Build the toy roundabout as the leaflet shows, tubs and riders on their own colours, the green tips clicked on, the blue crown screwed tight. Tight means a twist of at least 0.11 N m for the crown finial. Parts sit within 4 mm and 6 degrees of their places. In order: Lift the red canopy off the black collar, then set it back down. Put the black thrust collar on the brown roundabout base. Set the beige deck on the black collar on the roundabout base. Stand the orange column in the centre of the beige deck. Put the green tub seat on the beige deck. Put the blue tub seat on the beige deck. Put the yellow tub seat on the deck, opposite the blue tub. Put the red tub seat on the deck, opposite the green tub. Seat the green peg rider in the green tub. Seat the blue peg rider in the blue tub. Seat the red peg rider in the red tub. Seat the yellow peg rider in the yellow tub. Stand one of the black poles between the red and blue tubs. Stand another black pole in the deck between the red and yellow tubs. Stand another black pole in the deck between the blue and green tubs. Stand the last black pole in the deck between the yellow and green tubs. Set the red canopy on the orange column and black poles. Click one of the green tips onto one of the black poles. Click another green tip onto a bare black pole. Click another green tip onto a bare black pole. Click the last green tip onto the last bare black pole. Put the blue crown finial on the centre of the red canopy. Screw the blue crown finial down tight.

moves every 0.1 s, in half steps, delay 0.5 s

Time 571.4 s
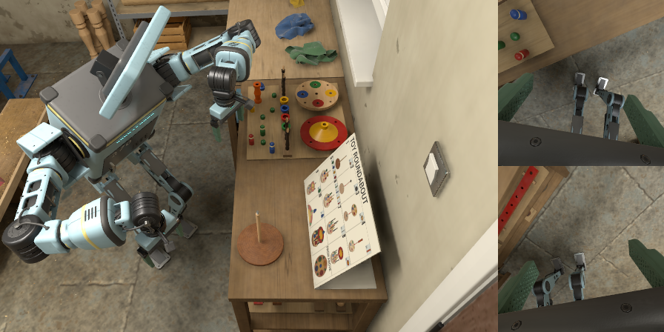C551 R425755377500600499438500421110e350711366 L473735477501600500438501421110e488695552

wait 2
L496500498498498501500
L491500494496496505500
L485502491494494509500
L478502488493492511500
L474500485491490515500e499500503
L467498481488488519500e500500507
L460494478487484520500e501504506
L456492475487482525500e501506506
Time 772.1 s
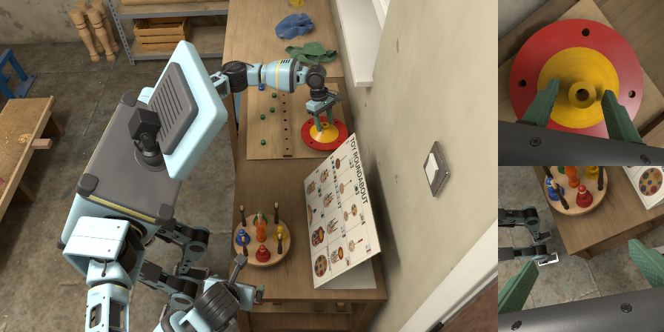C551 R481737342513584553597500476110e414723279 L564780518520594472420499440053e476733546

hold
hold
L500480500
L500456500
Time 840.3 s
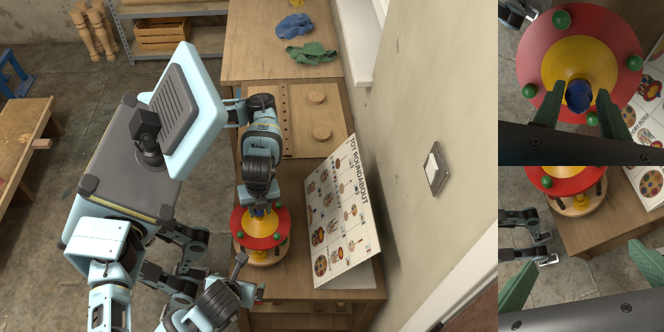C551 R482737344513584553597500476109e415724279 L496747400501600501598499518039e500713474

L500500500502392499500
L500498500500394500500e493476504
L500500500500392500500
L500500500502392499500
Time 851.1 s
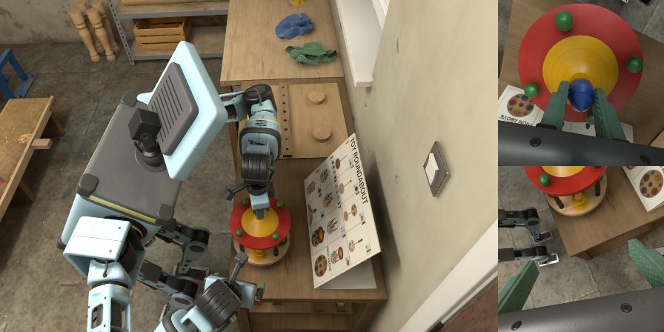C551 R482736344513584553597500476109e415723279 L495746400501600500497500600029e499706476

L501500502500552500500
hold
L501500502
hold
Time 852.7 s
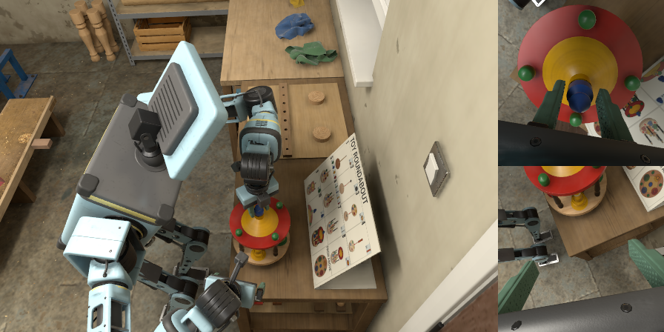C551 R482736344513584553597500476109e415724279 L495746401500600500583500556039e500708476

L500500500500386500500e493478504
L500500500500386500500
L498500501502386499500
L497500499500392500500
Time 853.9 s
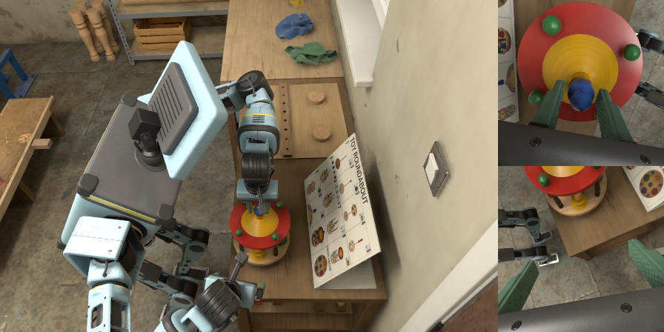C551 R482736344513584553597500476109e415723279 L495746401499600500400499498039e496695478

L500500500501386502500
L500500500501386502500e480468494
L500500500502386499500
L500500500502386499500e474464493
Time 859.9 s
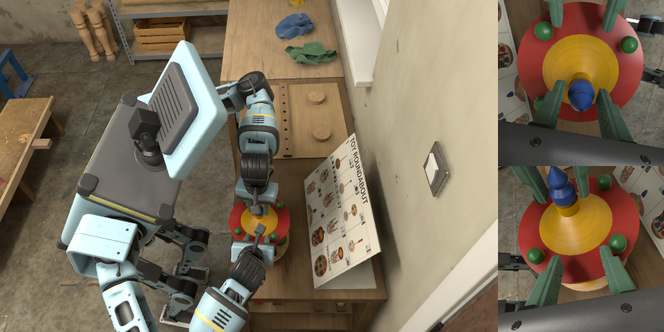C551 R493754383511565575599500486045e437735287 L495746401500600501404500527039e496696478

R500502500 L500500500502386499500
R500506500 L500500500502386499500
R500508500 L500500500500386500500e482470497
R500508500 L500500500500386500500
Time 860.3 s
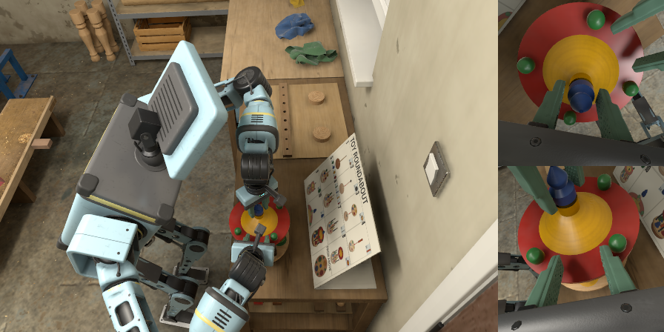C551 R494754383511565575599500486045e437735287 L495746401500600500423500436039e494691479

R500508500 L499498498502386499500e477464493
R500506500 L499500498500400500461
R500508500 L500500500500444500500
R500508500 L501500502501498502500
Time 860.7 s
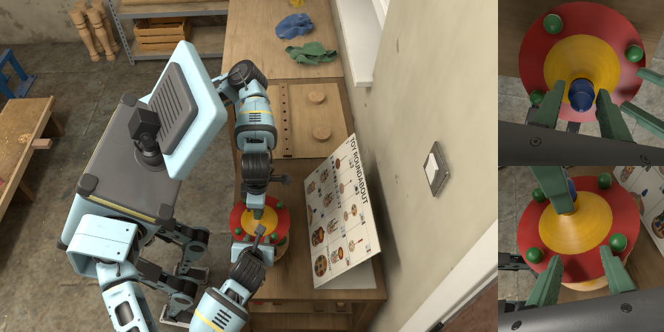C551 R493754383511565575599500486045e437735287 L495746401500600500500500400039e491685478

R500508500 L501500502500556500500e534552509
R500508500 L501498502499596498500
L501498502498612501500
L501498502498614501500
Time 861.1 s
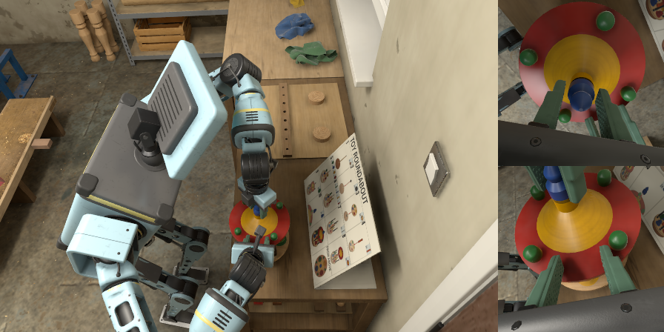C551 R493756383511565575599500486045e437736287 L495746401500600499566500425038e486678477

L503498501498612501500e515532502
L502500499498612501500
L502500499498612501500e511526503
L502500499498612501500
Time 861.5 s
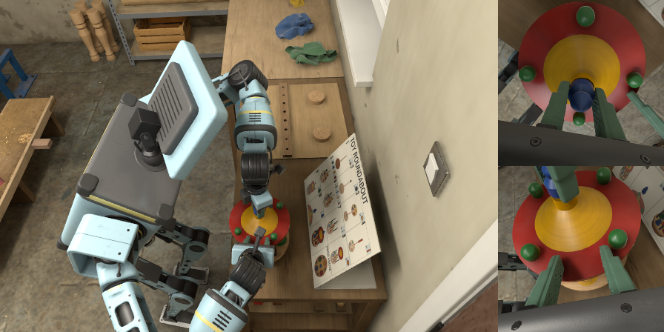C551 R494757383511564576599499486045e436737286 L495746401500600500529500404029e491685478

L502500499498608501500e507518500
L501500497498604501500e504510502
L501500497498606501500
L499500498498612501500e507520500
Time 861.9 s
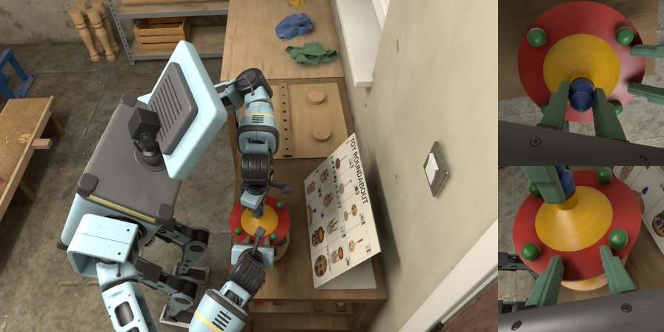C551 R494757383511564576599499486045e436737286 L495746401500600501446500416029e495693479

L499500498497612502500
L499500498499612503500
L499500498499614503500e505518497
L499500498499614503500
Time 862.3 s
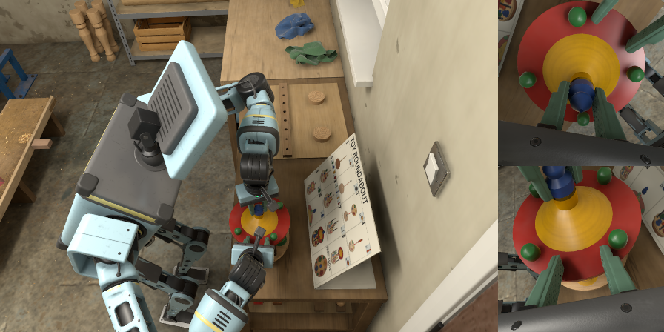C551 R494757383511564576599499486045e436737286 L495746401501600501402501482029e497697478

L499500498499612503500
L497500499498612501500e505520497
L497500499500612500500
L498500501500614500500e503516498
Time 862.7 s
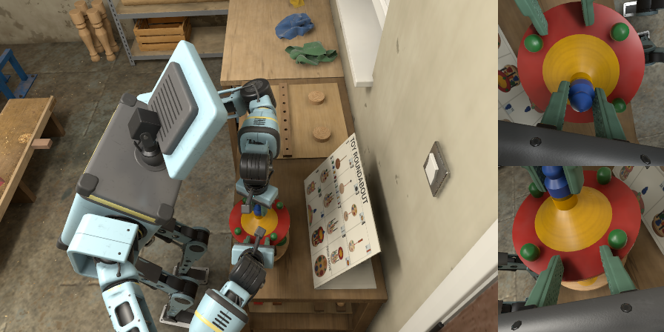C551 R494757383511564576599499486045e436737286 L495746401501600501415501553029e498702478

L498500501498614501500
L498500501501610502500e502510499
L500500500500596500500e498488504
L499502498500578500500
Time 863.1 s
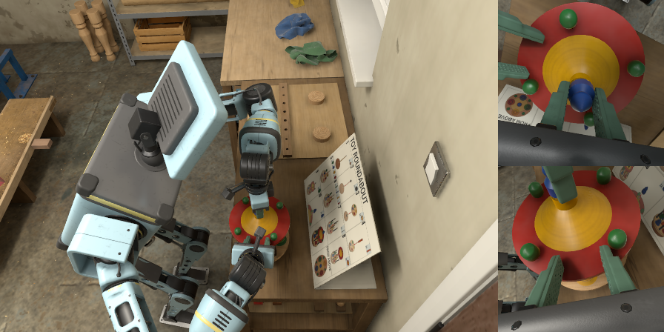C551 R494757383511564576599499486045e436737286 L495746401501600500485500599029e499706478

L499500498498560501500e500498500
L497502499499544503500
L497502499501532502500
L498502497500524500500
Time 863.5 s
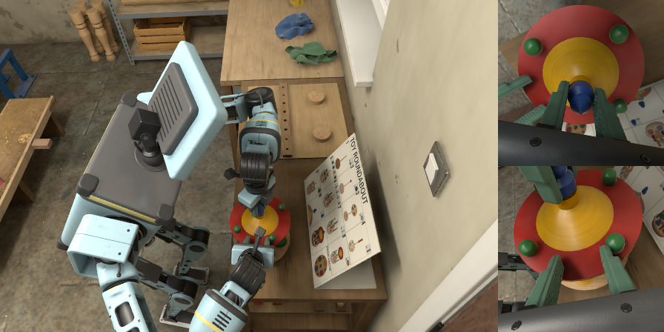C551 R494757383511564576599499486045e436737286 L495746401501600500570500571030e500709477

L498502497498518501500
L496502498498512501500
hold
L496502498501504502500
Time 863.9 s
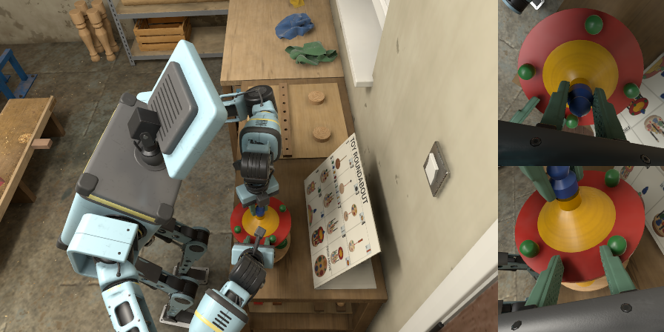C551 R494757383511564576599500486045e436736286 L495746402501600500592500538029e500708478

hold
hold
R500488500 L496502498498502501519
R498468497 L496498498
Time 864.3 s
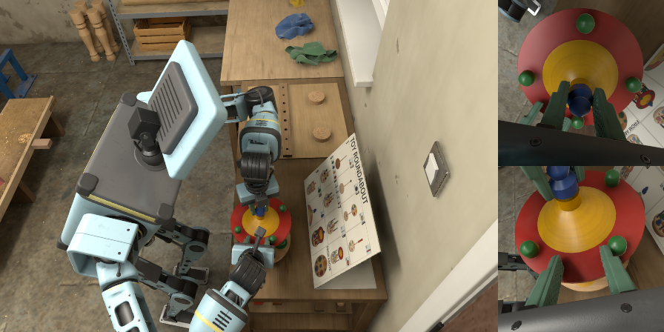C551 R494757383511564576599500486045e436736286 L495746401501600499596499529029e500709477

R495448484496500500500 L497482499
R489440464491502501540 L500464500
R483442440485506502540 L500452500
R477448418482508504540e456458478 L497448502500498500522e491466496
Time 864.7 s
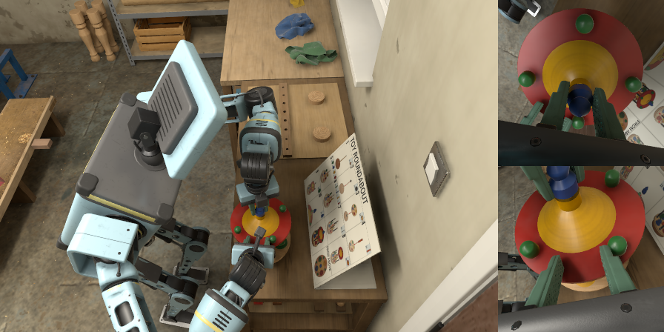C551 R494757383511565576599500486045e436736286 L495746401501600500596499528029e500709477

R474454405479506504540e448460478 L488448519502484499500e485444517
R472460402477506505529 L476450541500466500500e483440541
R473470404479506504500 L462460564500446500500e485452566
R475482412482506504500 L451472580501432502500e486466575
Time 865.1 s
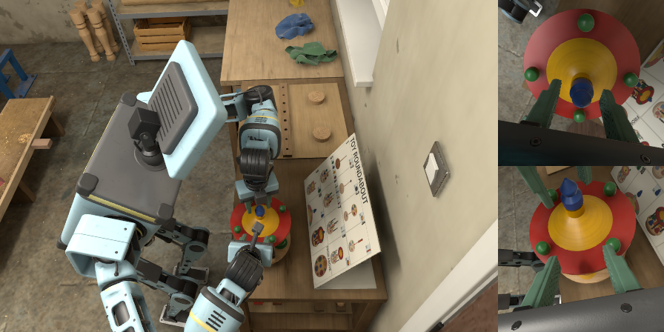C551 R492745378511568572599500484059e435732286 L495741401500600499596500527048e500707477

R481502436486504504500 L446482588501426502500e482472584
R489518464492502503500 L445490589501424502500e475472589
R497516483 L446500588501426502500e473480585
L449510581503434501500e478496575
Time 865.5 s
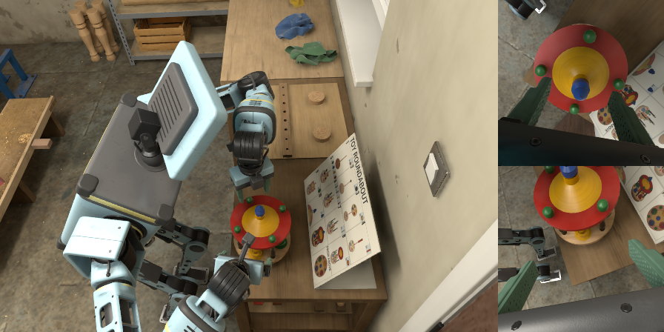C551 R486736357513579560598500479110e425724281 L491730407501600499590500544070e497697481

L463524558503454501500
L481530533501474502500
L492520514
L498508504500498500500
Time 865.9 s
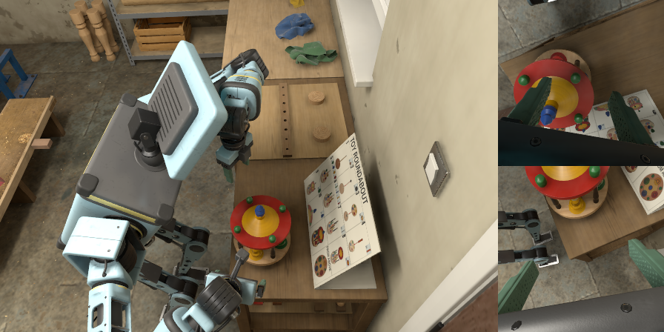C551 R482736345513584553597500476110e416723279 L481726424501600499558500581070e493690499

hold
hold
hold
hold
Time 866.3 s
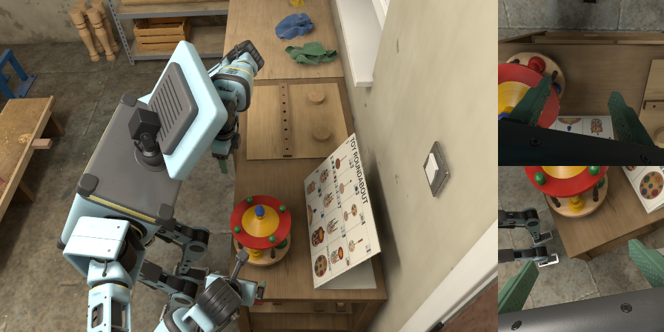C551 R482737345513584553597500476110e416723279 L473731437501600500525500597070e489690512

hold
hold
hold
hold
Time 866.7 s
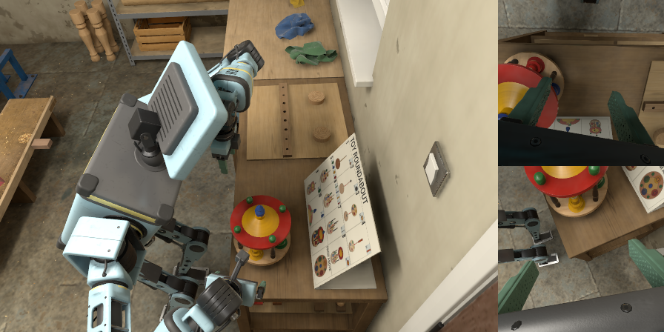C551 R482737345513584553597500476110e416723279 L473732438501600500525500597070e489690512

hold
hold
hold
hold
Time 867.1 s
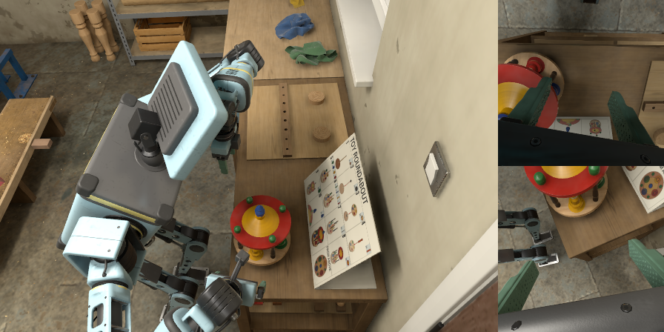C551 R482737345513584553597500476110e416723279 L473732438501600500525500597070e489690512

hold
hold
hold
hold
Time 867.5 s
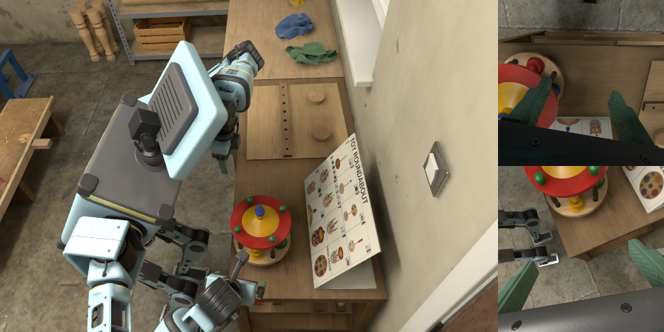C551 R482737345513584553597500476110e416723279 L473732438501600500525500597070e489690512

done
